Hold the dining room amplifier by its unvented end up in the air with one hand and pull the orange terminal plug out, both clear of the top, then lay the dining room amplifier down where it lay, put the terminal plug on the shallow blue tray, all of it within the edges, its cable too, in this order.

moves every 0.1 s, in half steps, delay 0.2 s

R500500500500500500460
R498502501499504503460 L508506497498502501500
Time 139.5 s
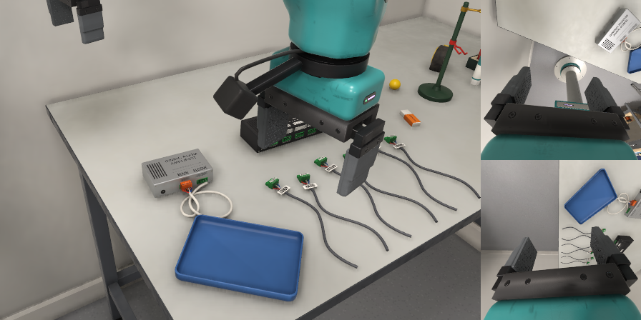C537 R521568342501600501430500571094 L431576443501600500571500429094

R496504505500508507460 L522518493498504504500
R494506509500514512460 L537530488497506507500
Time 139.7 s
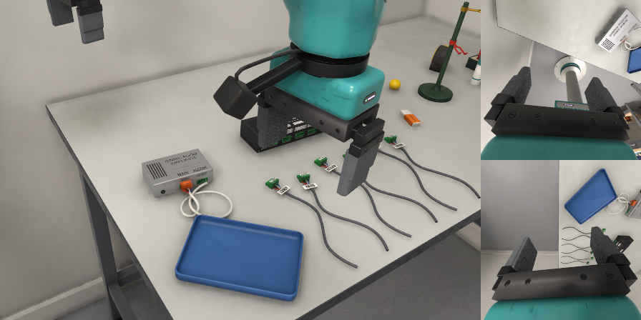C537 R521568343499600501431499573080 L433577443500600500570500428094

R490506511502520515460 L550538485495508508500
R489508512503524519465 L561546480494508509500
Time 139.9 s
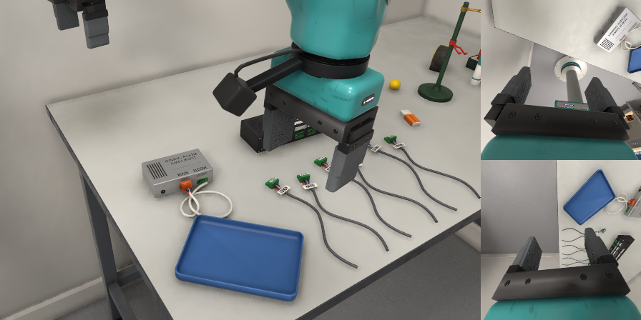C537 R520569343495600501435496575066 L436580442498600499569500427094

R487510513502526522500 L570552477492510510500
R488512515501526523500 L573556477492512510500
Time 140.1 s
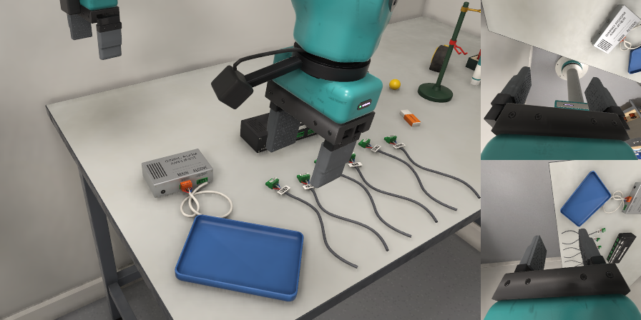C537 R519570345486599503445489583044 L445586439493600496565501424094

R488510515501528523500 L575558476492512510500
R486508516502528522500 L577560475493512511500
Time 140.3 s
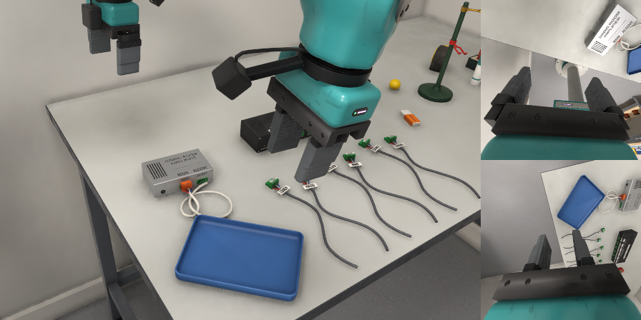C537 R517571347478597505454485588031 L453592436489599493562501421094

R485510517503528524500 L576558478493512511500
R487510517502528525500 L576558478492512510500
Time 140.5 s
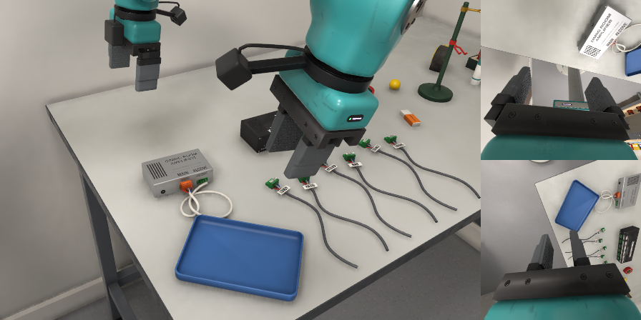C537 R516572348471595509465481592031 L461599434484598491558502419094

R489510516501528523500 L575558476492512510500
R488508515501526521500 L569552478492510510500
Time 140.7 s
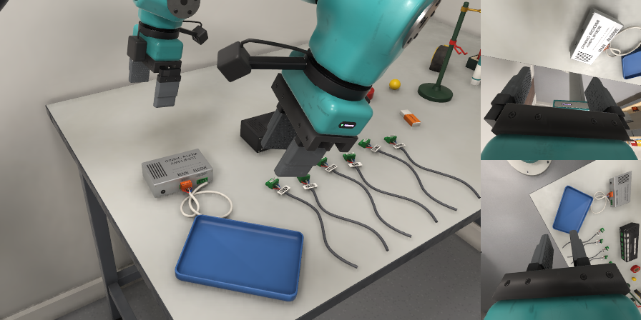C537 R515573350464593512475478594031 L468604432481598489555501416094

R490508514501526521500 L563550479494510509500
R491504513502522518500 L551542484495508508500
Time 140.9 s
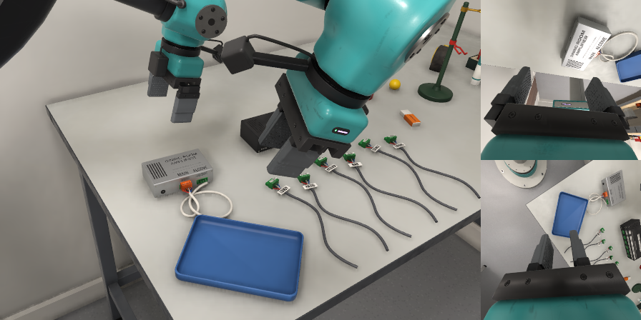C537 R513574352459590516486476596031 L475609430477596487551501414094

R492504510502518515500 L546536487495506508500
R494504509502514511500 L536528489496506505500
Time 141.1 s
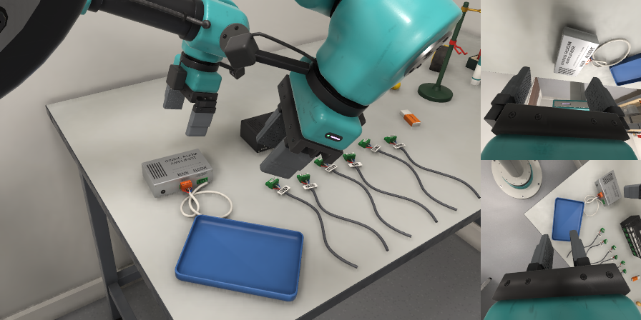C537 R512575353453586521498475597031 L483615427472595485548500412094

R495504508501512509500 L530524491498506504500
R496502505500506507500 L517514494
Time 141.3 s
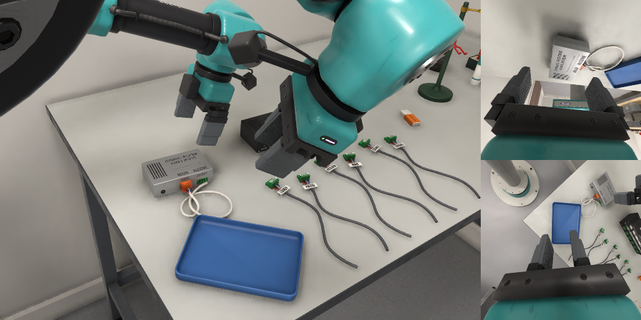C537 R511575354451584524504475597031 L486618426470594485546500411094

L508506497
L501500502500500500500
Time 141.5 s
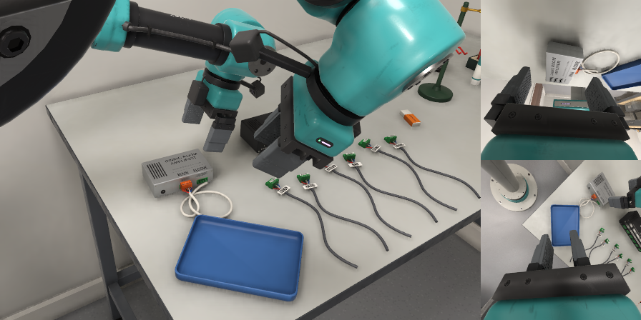C537 R511575355450583525507475597031 L488619426470594485546500411094

L500500500
hold
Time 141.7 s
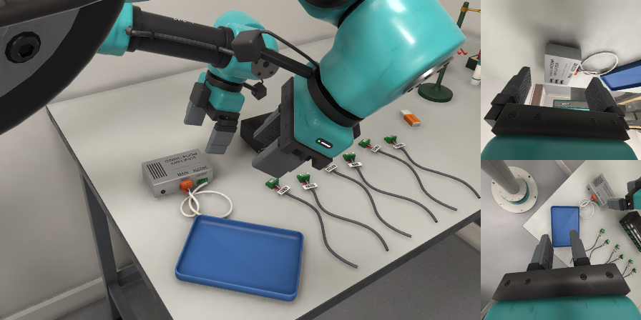C537 R511575355450583525507475597031 L488619426470594485545500411094

L500508500
L499524498
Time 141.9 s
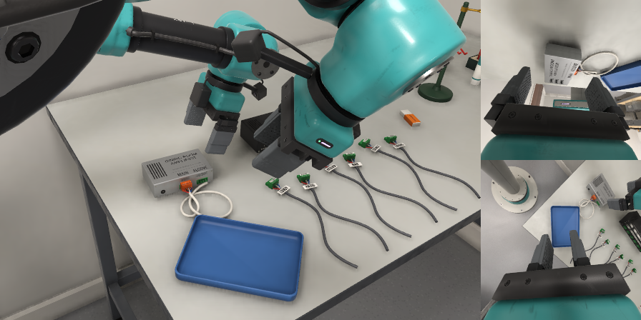C537 R511575355450583525507475597031 L488619426470594485545500411094

L496540498
L496550498
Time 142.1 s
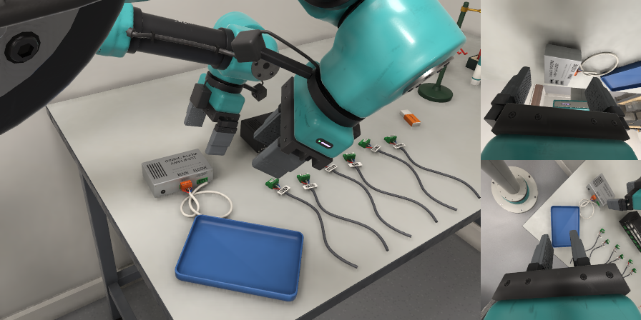C537 R511575355450583525507475597031 L488623426470594485545500411094

L496550498
L498546497
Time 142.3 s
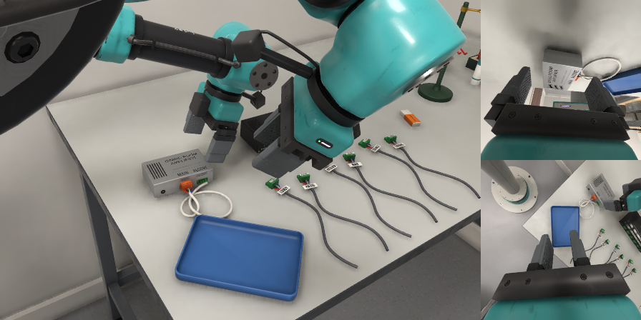C537 R511575355450583525507475597031 L487627426470594485546500411094

L496538498
L497530499
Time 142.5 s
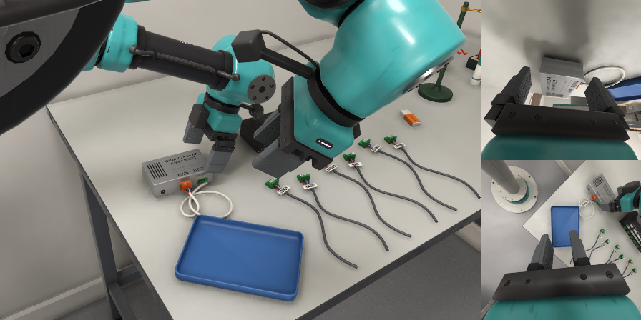C537 R511575355450583525507475597031 L487632425470594485545500411094

L500518500
hold
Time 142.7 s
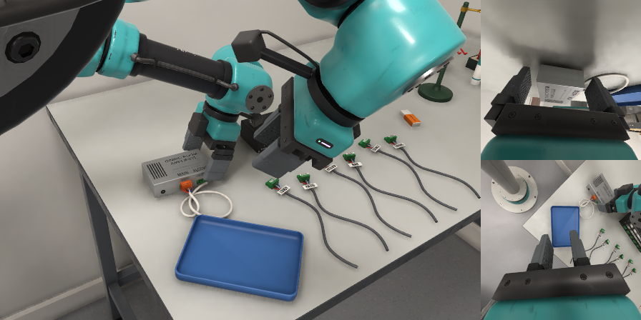C537 R511575355450583525507475597031 L487636425469594485545500411094

hold
L500498500500500500460
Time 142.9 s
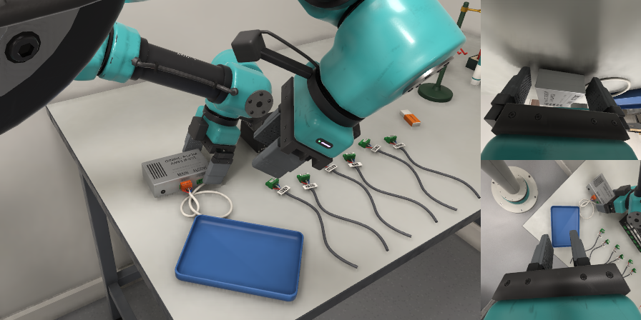C537 R511575355450583525507475597031 L487637425469594485545500411094

L500500500500500500460
L500500500500500500460
hold
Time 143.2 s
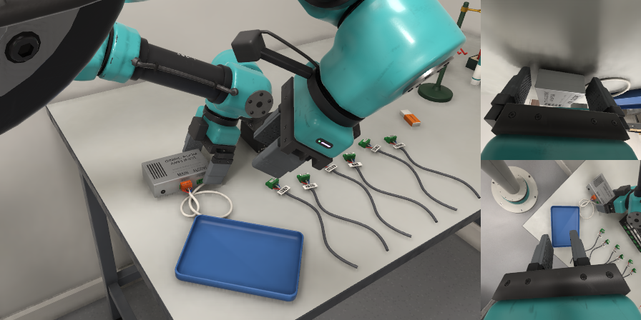C537 R511575355450583525507475597031 L487637425470594485545500411094

hold
L500500500500500500460
